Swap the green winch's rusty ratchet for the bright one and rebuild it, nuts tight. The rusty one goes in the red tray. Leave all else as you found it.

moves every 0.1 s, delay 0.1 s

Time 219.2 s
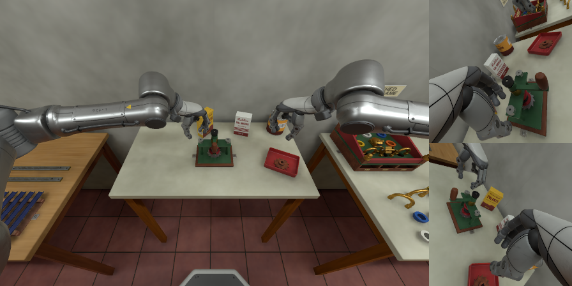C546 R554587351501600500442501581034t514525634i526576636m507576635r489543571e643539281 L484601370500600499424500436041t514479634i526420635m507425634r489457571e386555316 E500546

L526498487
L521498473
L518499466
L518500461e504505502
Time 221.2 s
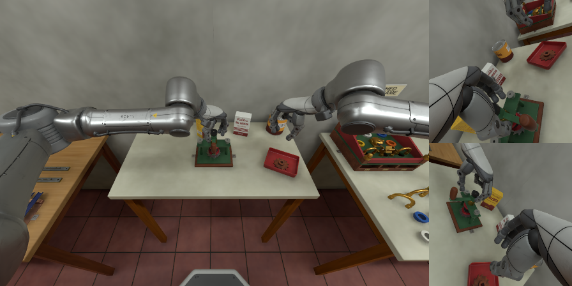C546 R553587351500600500442500581034t514525634i526576636m507576635r489543571e642538281 L500601363500600501434501425043t514479634i526420635m507419635r489457571e396559323 E500546

L492499513500468500500i500499500m500500501
L496499503500456500500m500498501
L500499499500450500500m500499500
L501499499501452500500e542508513
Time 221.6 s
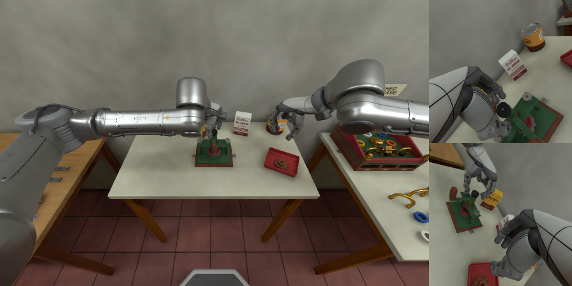C546 R554587351501600500442500581034t514525634i526576636m507576635r489543571e643538281 L498601368501600499481499402044t514479634i526420635m507420636r489457571e408563326 E500546

L500499498501470501500
hold
L498499499500498501500
hold
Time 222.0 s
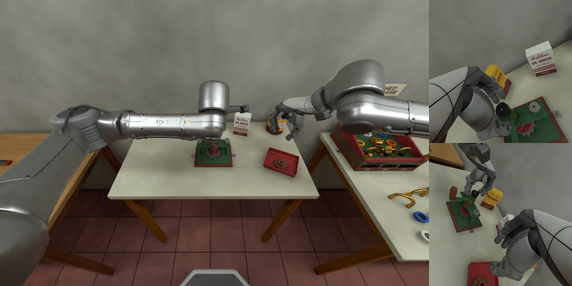C546 R553587351500600500442500581034t514525634i526576636m507576635r489543571e642538281 L497601368500600500518500402044t514479634i526420635m507419635r489457571e414564328 E500546

L500499497500501500500
L501499489500505500500
L502499481500510500500
L512500482500514500500
